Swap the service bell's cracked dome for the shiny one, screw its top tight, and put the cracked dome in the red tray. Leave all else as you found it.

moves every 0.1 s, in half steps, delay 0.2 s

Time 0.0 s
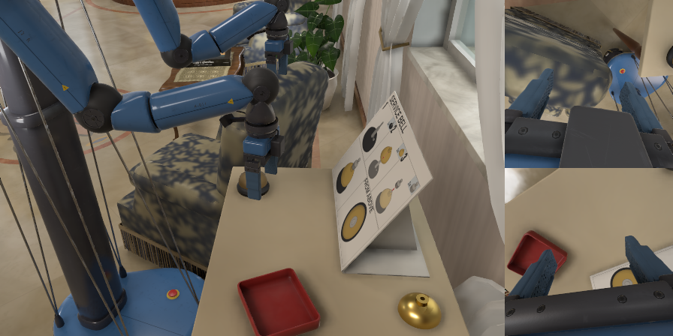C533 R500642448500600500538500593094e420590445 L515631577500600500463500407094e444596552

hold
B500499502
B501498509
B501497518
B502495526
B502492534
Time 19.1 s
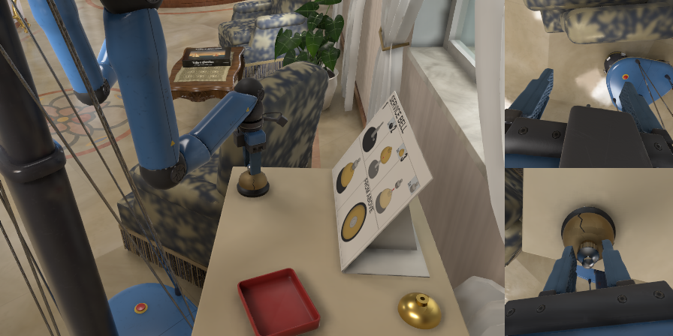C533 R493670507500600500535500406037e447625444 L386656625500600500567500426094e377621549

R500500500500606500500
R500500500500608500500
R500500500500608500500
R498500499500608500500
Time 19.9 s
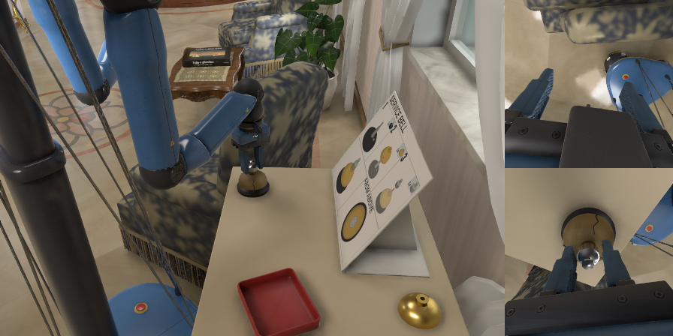C533 R493670508500600500403500476037e447625444 L386656625500600500567500426094e377621549

R500500500500606500500
R500500500500608500500
R500500500500608500500
R500500500500608500500
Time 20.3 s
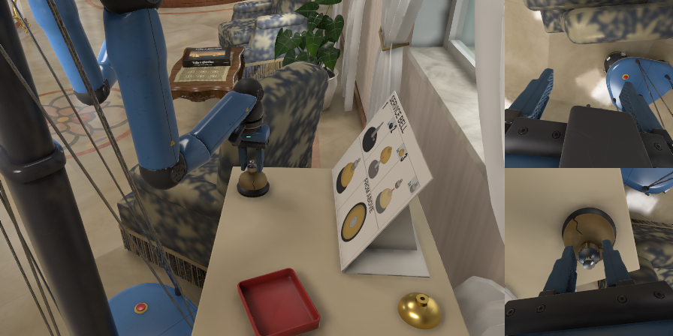C533 R493670508500600500412500547037e447625444 L386656625500600500567500426094e377621549

R500500500502608501500
R500500500502608501500
R500500500500608500500
R500498500500608500500
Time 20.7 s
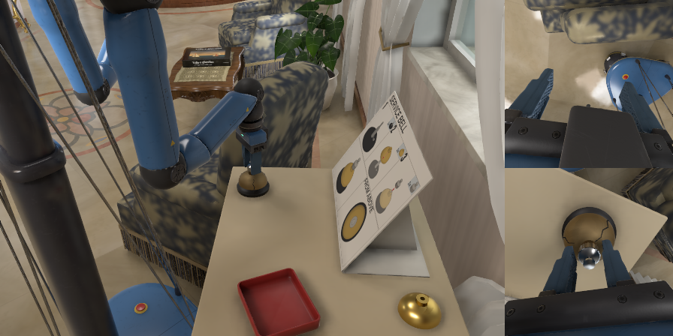C533 R493670508500600500486500599037e447625444 L386656625500600500567500426094e377621549

R500498500500608500500
R500500500500608500500
R498500499500608500500
R498500499500608500500
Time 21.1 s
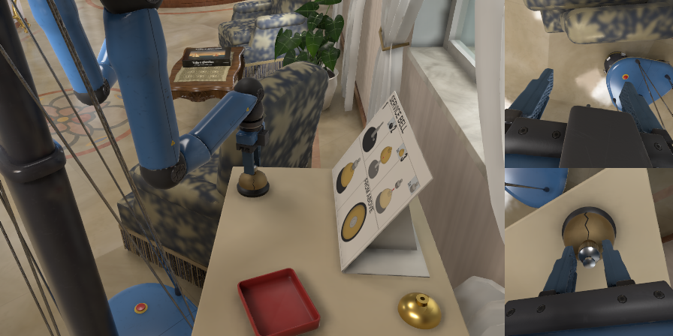C533 R493670508500600500556500583037e447625444 L386656625500600500567500426094e377621549

R500500500500606500500
R500500500500608500500
R500500500500608500500
R500500500500600500500
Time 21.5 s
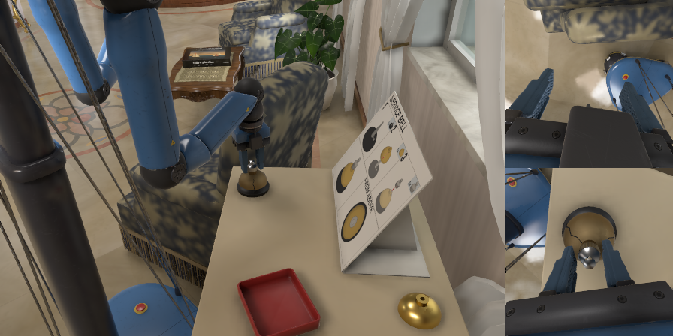C533 R493670508500600500600500504037e447625444 L386656625500600500567500426094e377621549

R500498500500562500500
hold
hold
hold
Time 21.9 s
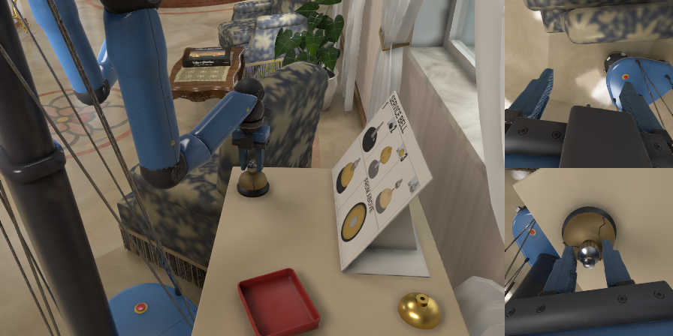C533 R493670508500600500594500467037e447625444 L386656625500600500567500426094e377621549

R501500498500500500463
hold
hold
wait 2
R500500500
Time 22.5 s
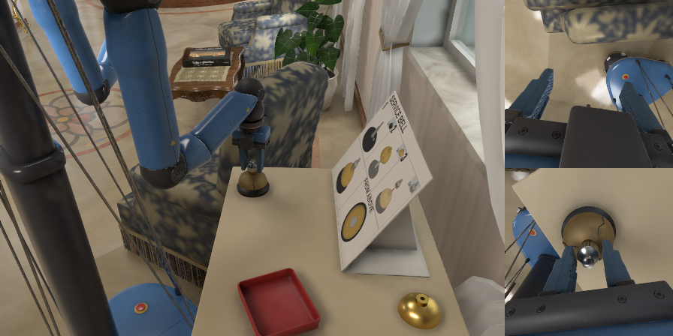C533 R493670508500600500594500467027e447625444 L386656625500600500567500426094e377621549

hold
hold
R500500500500476500500
R500502500500432500500
R500504500500402500500
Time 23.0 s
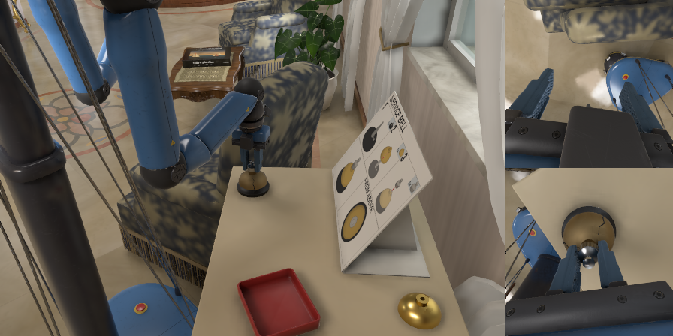C533 R493670508500600500597500474027e447625444 L386656625500600500567500426094e377621549

R500506500500392500500
R500506500500390500500
R500506500500390500500
R498506499500392500500
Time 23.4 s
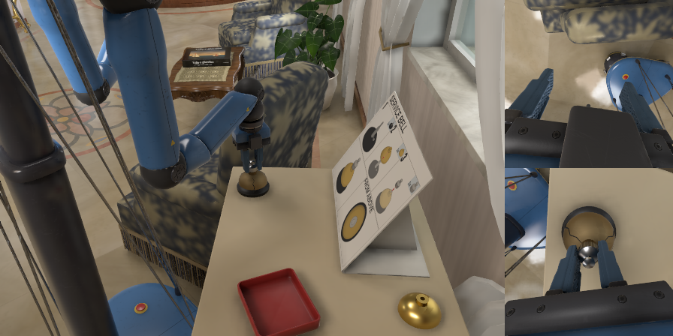C533 R494670508500600500581500559027e447625444 L386656625500600500567500426094e377621549

R498506499500392500500
R498506499500390500500
R498506499500392500500
R498506499499392502500
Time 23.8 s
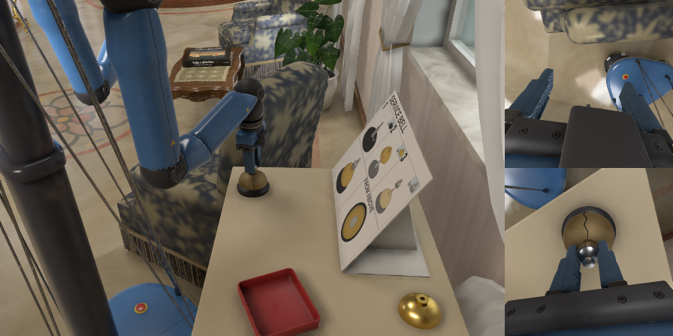C533 R494670508500600500510500600027e447625444 L386656625500600500567500426094e377621549

R498506499499390502500
R498506499500390500500
R498506499500392500500
R499506497499392502500
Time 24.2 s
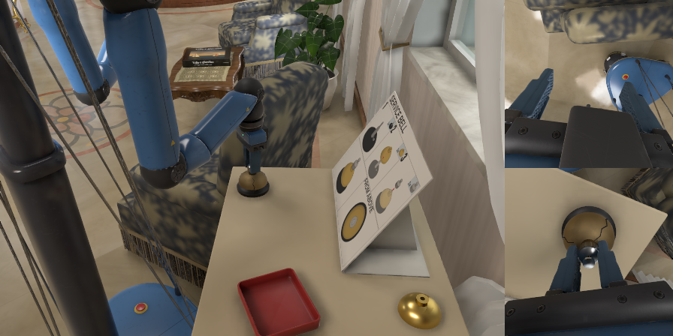C533 R494670508500600500441500581027e447625444 L386656625500600500567500426094e377621549

R499506497499392502500
R499506497500392500500
R499506497500392500500
R499506497498392499500
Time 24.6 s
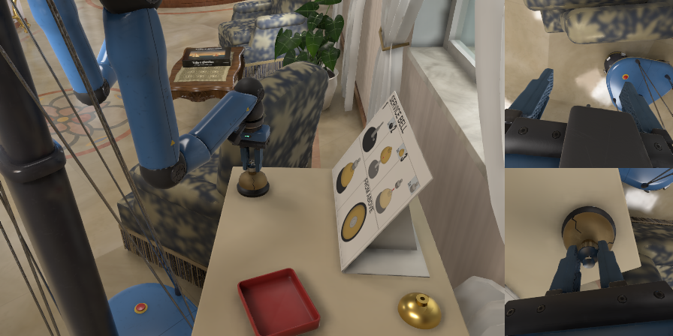C533 R493670508500600501401500511027e447625444 L386656625500600500567500426094e377621549

R499506497498390499500
R499506497500390500500
R499506497500392500500
R499504497498392499500
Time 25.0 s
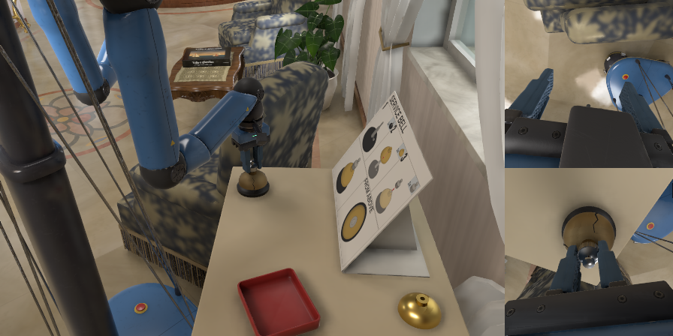C533 R493669508500600500433500426027e447625444 L386656625500600500567500426094e377621549

R501502498498392499500
R501502498500390500500
R501500498500390500500
R501500498500416500510
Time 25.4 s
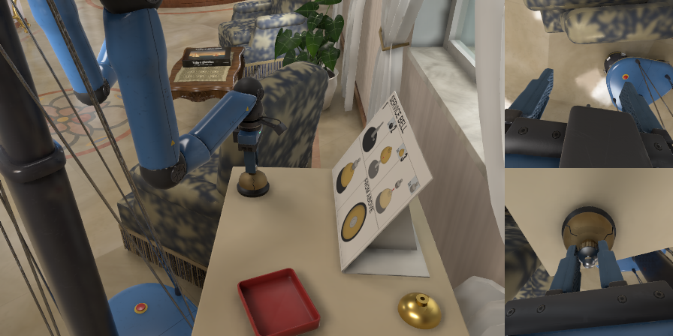C533 R493669508500600500500500400027e447625444 L386656625500600500567500426094e377621549

R501500498500462500500
hold
hold
R500500500500526500500
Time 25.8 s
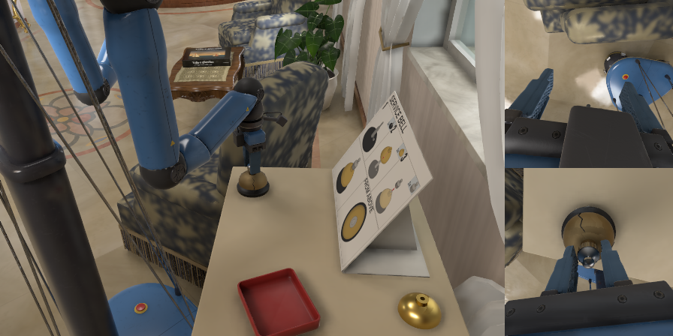C533 R493669508500600500537500407037e447625444 L386656625500600500567500426094e377621549

R500500500500570500500
R500498500500598500500
R500498500500606500500
R500500500500608500500
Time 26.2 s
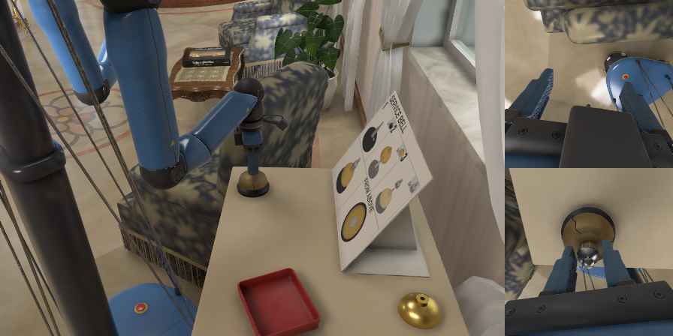C533 R493669507500600500492500400037e447625444 L386656625500600500567500426094e377621549

R500500500500608500500
R500500500500608500500
R500500500500608500500
R500500500500608500500
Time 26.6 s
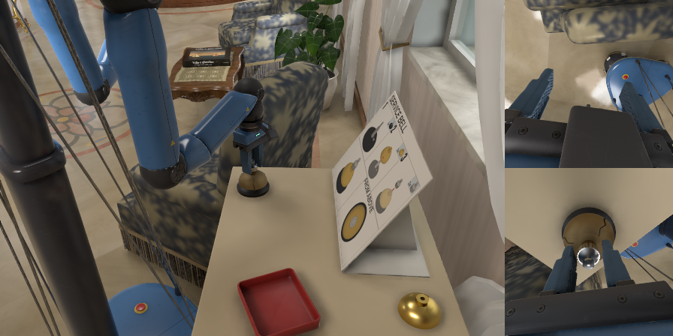C533 R493669508500600500421500439037e447625444 L386656625500600500567500426094e377621549

R498500499500608500500
R498500499500608500500
R500500500500608500500
R500500500500608500500
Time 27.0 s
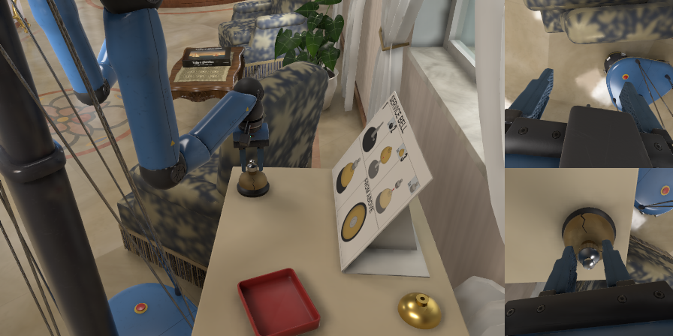C533 R493669507500600500402500518037e447625444 L386656625500600500567500426094e377621549

R500498500500608500500
R500498500500608500500
R500500500500608500500
R500500500502608501500
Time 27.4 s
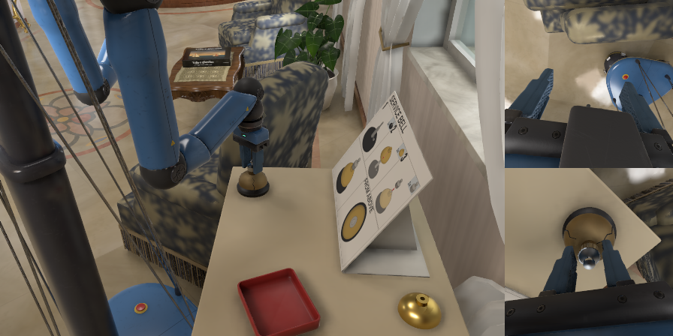C533 R493669508500600500447500585037e447625444 L386656625500600500567500426094e377621549

R500500500502606501500
R500500500500606500500
R500500500500608500500
R500500500500608500500
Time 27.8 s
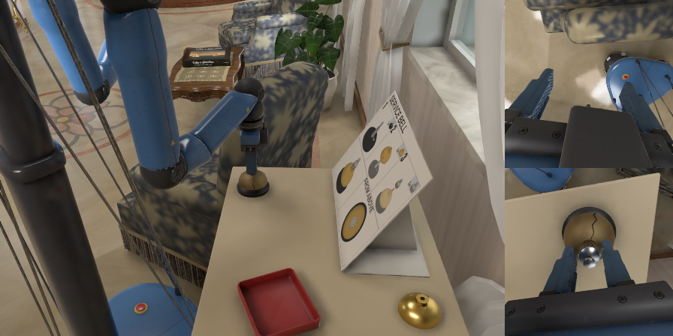C533 R493669508500600500527500596037e447625444 L386656625500600500567500426094e377621549

R498500499500608500500
R498500499500608500500
R500498500500608500500
R500498500500608500500
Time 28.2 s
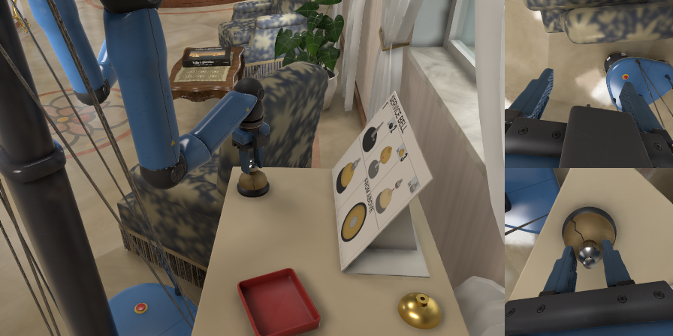C533 R493670508500600500594500534037e447625444 L386656625500600500567500426094e377621549

R500500500500608500500
R500500500500584500500
R500500500500538500500
hold
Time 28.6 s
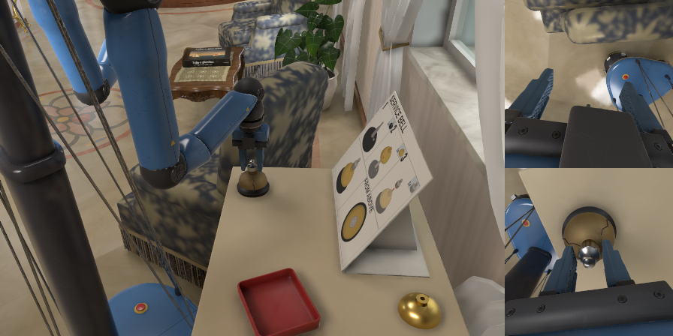C533 R493669508500600500594500467037e447625444 L386656625500600500567500426094e377621549

hold
R501500498500500500463
hold
hold
hold
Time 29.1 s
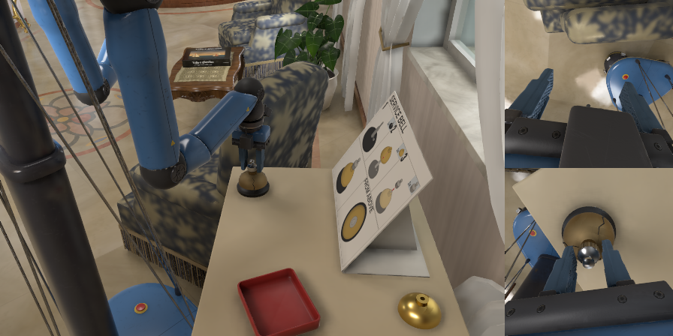C533 R493670508500600500594500466032e447625444 L386656625500600500567500426094e377621549

hold
hold
R500500500500492500500
R500500500500454500500
R500502500500412500500
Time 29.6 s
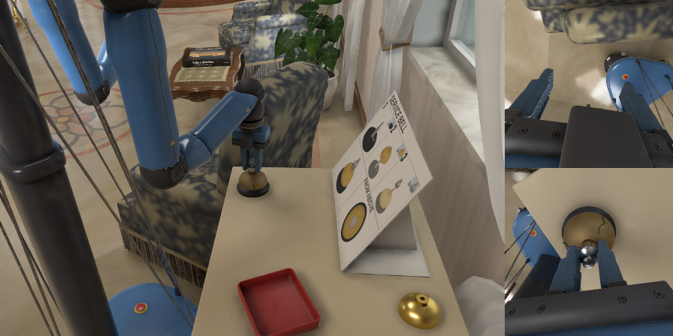C533 R493670508500600500594500467026e447625444 L386656625500600500567500426094e377621549

R500504500500396500500
R500504500500392500500
R500506500500392500500
R498506499500392500500
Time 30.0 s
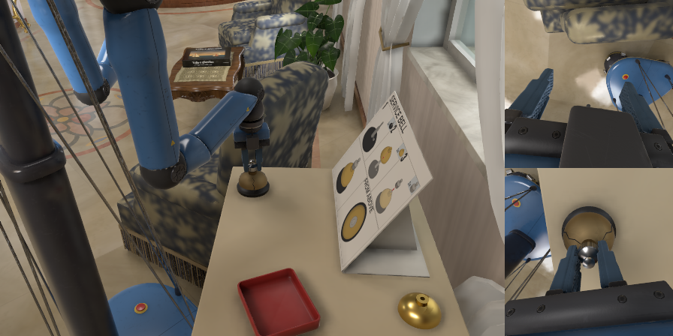C533 R493670508500600500595500531026e447625444 L386656625500600500567500426094e377621549

R498506499500392500500
R498506499500392500500
R498506499500392500500
R498506499500392500500
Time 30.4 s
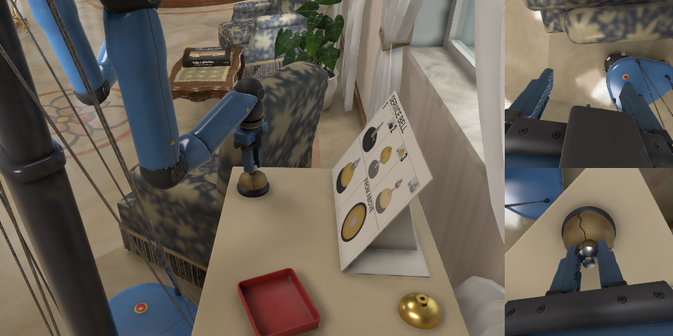C533 R494669508500600500531500595026e447625444 L386656625500600500567500426094e377621549

R498506499499390502500
R498506499499390502500
R498506499500392500500
R498504499500392500500
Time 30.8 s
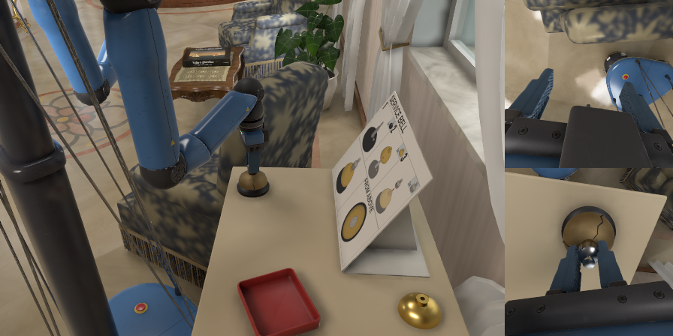C533 R493670508500600500459500591026e447625444 L386656625500600500567500426094e377621549

R499504497500392500500
R499504497500392500500
R499504497500392500500
R499504497500392500500
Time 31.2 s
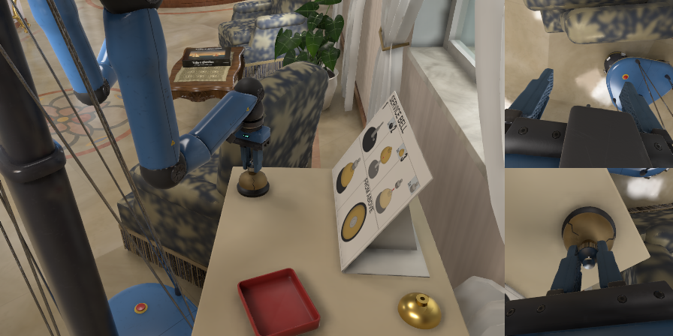C533 R493670508500600500405500531025e447625444 L386656625500600500567500426094e377621549

R499504497500392500500
R499504497500392500500
R499504497500392500500
R499502497500392500500
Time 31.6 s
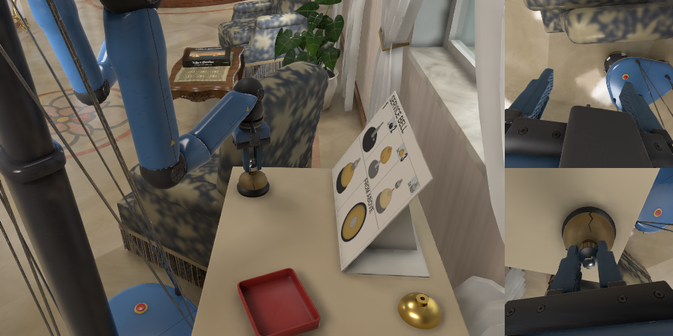C533 R493669508500600500413500450025e447625444 L386656625500600500567500426094e377621549

R499502497500392500500
R501500498500392500500
R501498498500392500500
R501498498500400500512
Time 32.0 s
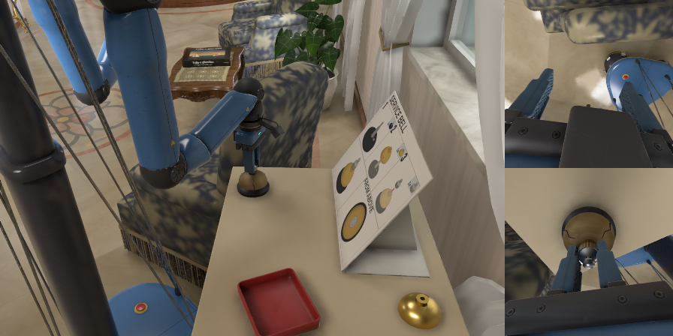C533 R493669508500600500479500402025e447625444 L386656625500600500567500426094e377621549

R500498500500438500500
hold
hold
R500498500500500500500
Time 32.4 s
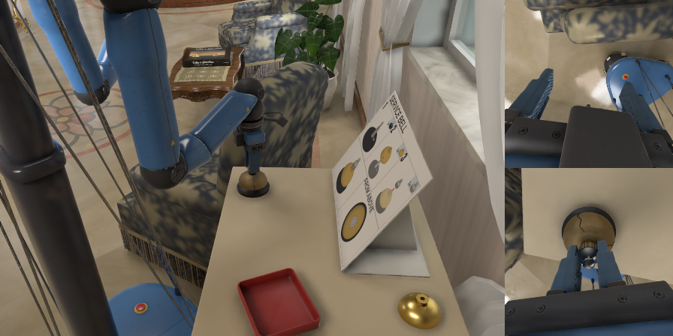C533 R493669508500600500537500407029e447625444 L386656625500600500567500426094e377621549

hold
R500500500500508500500
R500500500500546500500
R498500499500586500500
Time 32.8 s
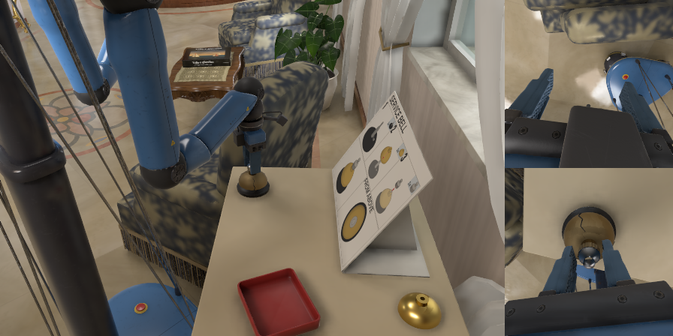C533 R493669508500600500536500407037e447625444 L386656625500600500567500426094e377621549

R498500499500604500500
R500500500500608500500
R500500500500608500500
R500500500500608500500
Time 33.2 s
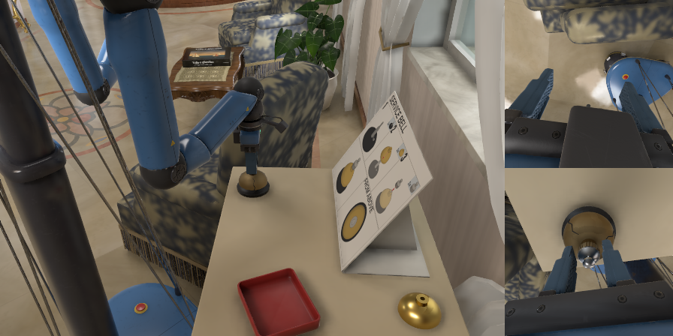C533 R493669508500600500462500407037e447625444 L386656625500600500567500426094e377621549

R500500500500608500500
R500498500500608500500
R500498500500608500500
R500500500500608500500
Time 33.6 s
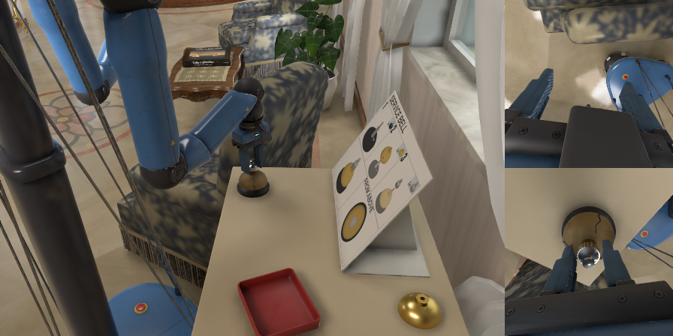C533 R493669508500600500410500456037e447625444 L386656625500600500567500426094e377621549

R500500500500608500500
R500500500500608500500
R500500500500608500500
R499500497500608500500
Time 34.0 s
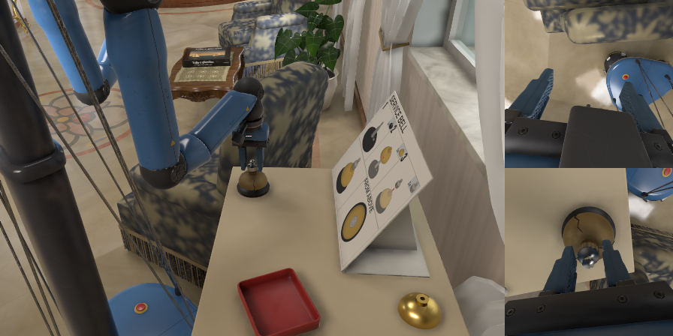C533 R493669508500600500407500538037e447625444 L386656625500600500567500426094e377621549

R499500497500608500500
R500500500500608500500
R500498500500608500500
R500498500500608500500
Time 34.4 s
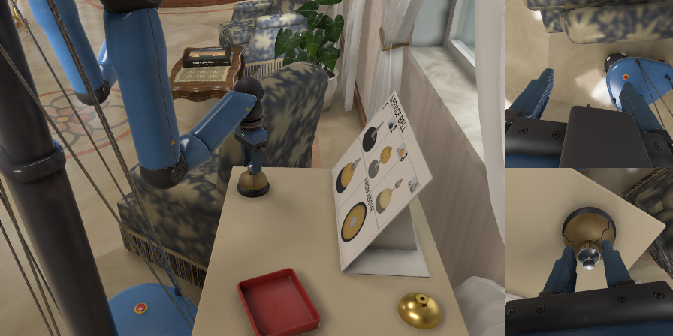C533 R493669508500600500476500597037e447625444 L386656625500600500567500426094e377621549

R500500500500606500500
R500500500500608500500
R500500500501608498500
R500500500501608498500
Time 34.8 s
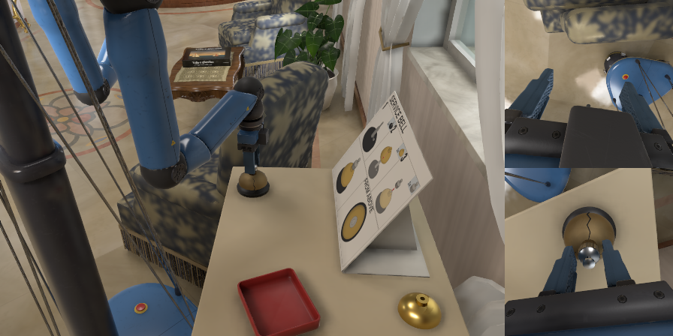C533 R493669508500600499547501588037e447625445 L386656625500600500567500426094e377621549

R498500499500608500500
R500500500500608500500
R500500500500608500500
R500498500500600500500
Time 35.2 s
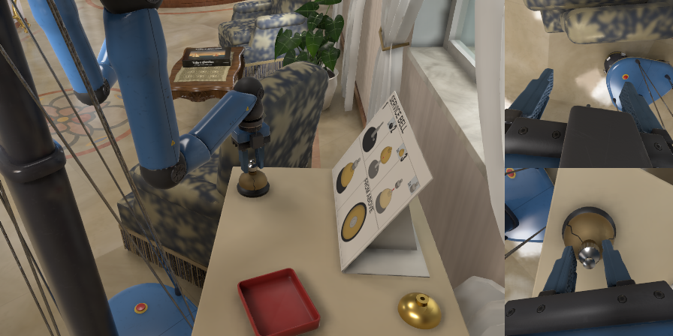C533 R493669508500600499597500524037e447625444 L386656625500600500567500426094e377621549

R500498500500562500500
hold
hold
hold
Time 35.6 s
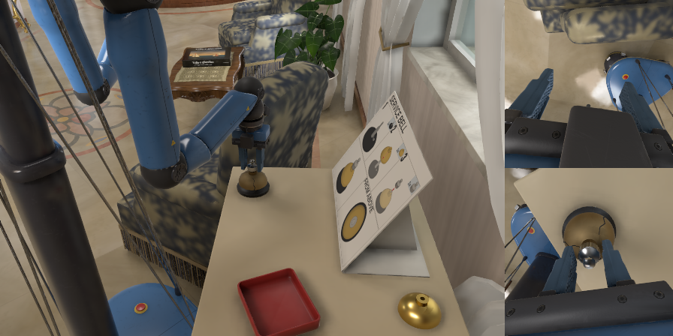C533 R493669508500600500594500466037e447625445 L386656625500600500567500426094e377621549

R500500500501500498463
hold
hold
hold
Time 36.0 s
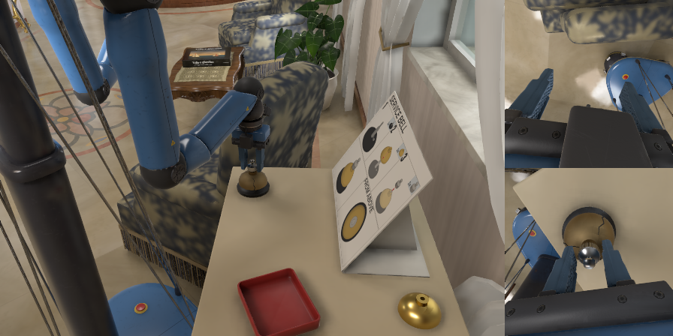C533 R493669508500600500594500466037e447625444 L386656625500600500567500426094e377621549

hold
hold
hold
hold
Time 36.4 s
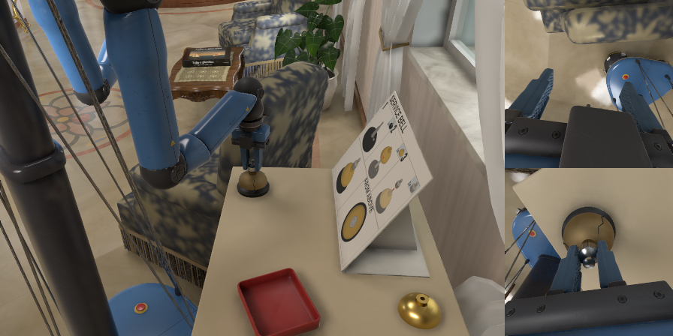C533 R493669508500600500594500466025e447625444 L386656625500600500567500426094e377621549

R498500499499476502500
R498502499499432502500
R498502499500404500500
R498504499500396500500
R500504500499396502500
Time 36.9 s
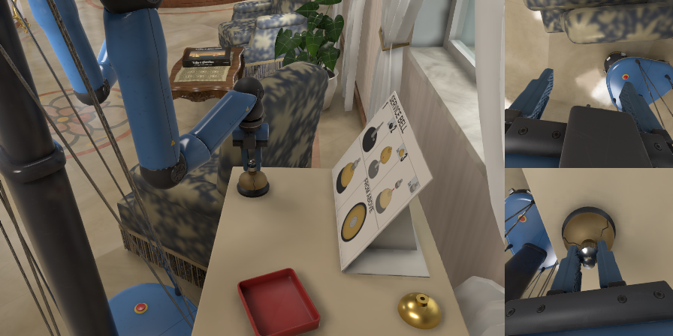C533 R493669508501600500600499510025e447625444 L386656625500600500567500426094e377621549

R500504500499396502500
R498504499500394500500
R498504499500394500500
R498504499499394502500
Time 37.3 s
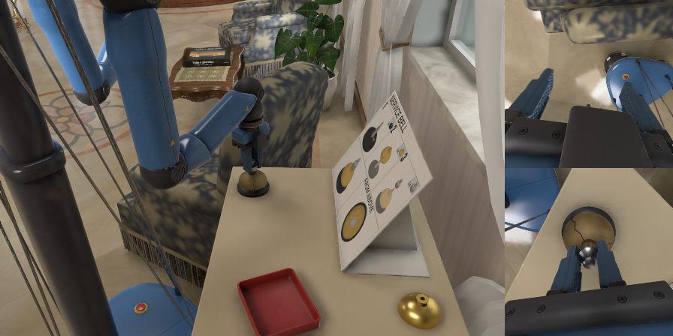C533 R493669508500600500562499579025e447625444 L386656625500600500567500426094e377621549

R498504499500394500500
R498504499500396500500
R500504500497396501500
R498504499500394500500
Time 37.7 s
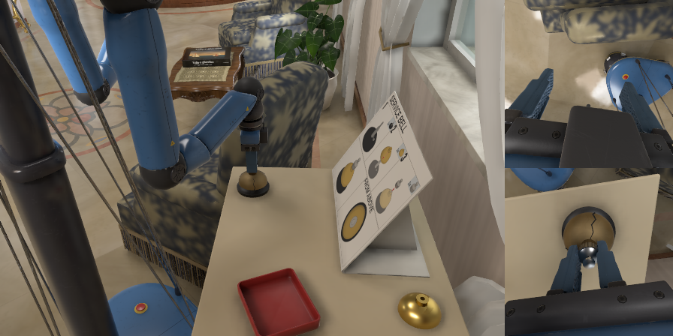C533 R493669508500600500485500599025e447625444 L386656625500600500567500426094e377621549

R498504499500394500500
R500504500498394499500
R498504499500396500500
R498504499500396500500
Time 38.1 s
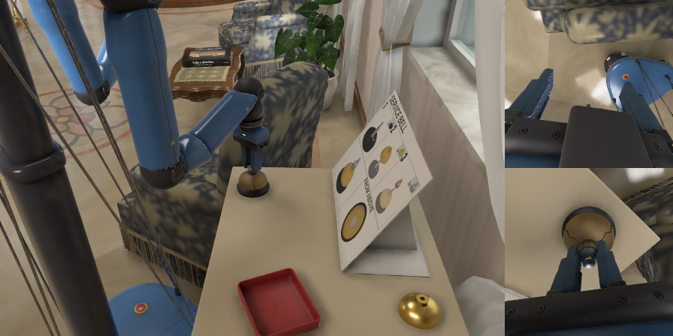C533 R493669508500600500418500557025e447625444 L386656625500600500567500426094e377621549

R498504499498394499500
R500502500500394500500
R500502500500394500500
R498502499500394500500
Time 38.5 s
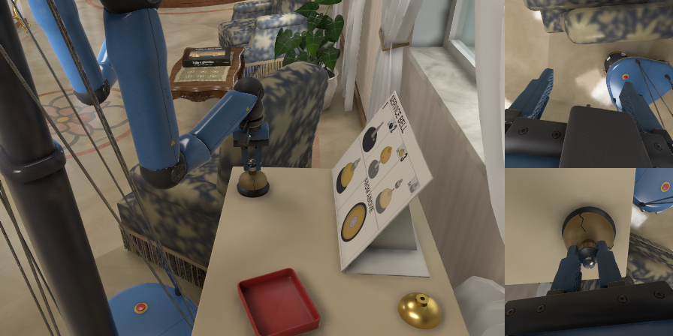C533 R493669508500600500402500481025e447625444 L386656625500600500567500426094e377621549

R498500499500396500500
R501498498500420500500
R500494500500462500500
R500486500
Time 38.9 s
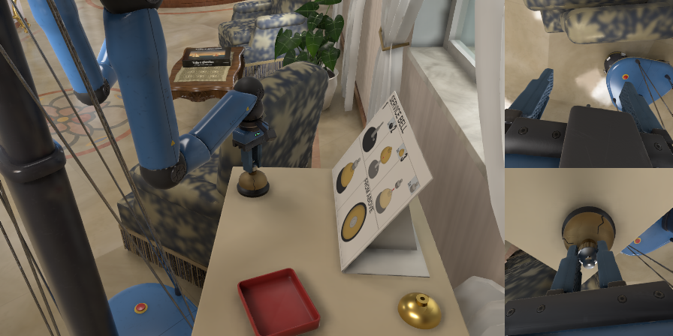C533 R493669508500600500440500420025e447625444 L386656625500600500567500426094e377621549

R500478500
R500480500
R498490499
R500496500
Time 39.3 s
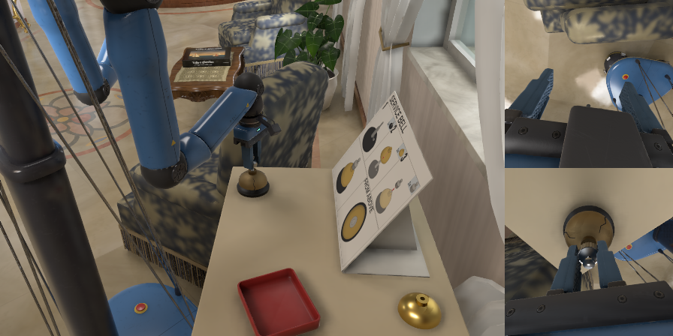C533 R493665508500600500444500417025e447625445 L386656625500600500567500426094e377621549

hold
hold
R523500500
R550502497
R575506498
